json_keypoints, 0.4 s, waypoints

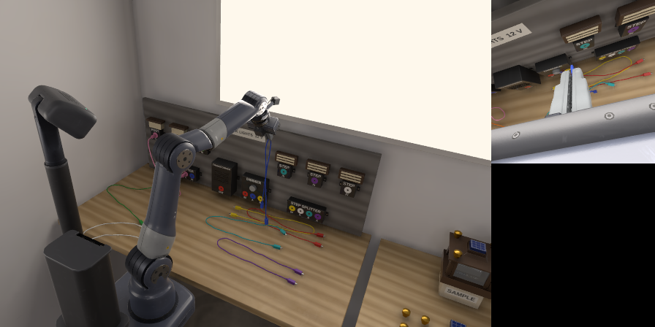R 627 -133 440, 62 -3 -79, -4 -100 0, 2. Base. Camera -566 -613 1037, 79 38 -49, 45 -89 4
{"arm": {"points": [553.1, -129.8, 534.7, 627.8, -121.8, 440.4, 626.9, -144.3, 440.5]}, "base": [0.0, 0.0, 0.000]}

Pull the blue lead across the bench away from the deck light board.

{"arm": {"points": [553.0, -129.8, 534.8, 627.7, -122.9, 440.5, 626.9, -143.2, 440.6]}, "base": [0.1, 0.1, 0.000]}
